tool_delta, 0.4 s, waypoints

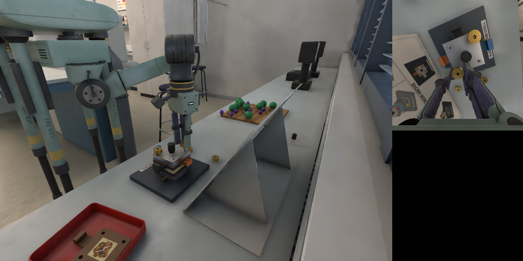R -38 262 507, 0 100 0, -55 0 83, 24. Base. Camera 386, 0 42 91, 100 1 0

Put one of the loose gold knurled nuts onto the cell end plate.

R500500504500500500492 B500500500
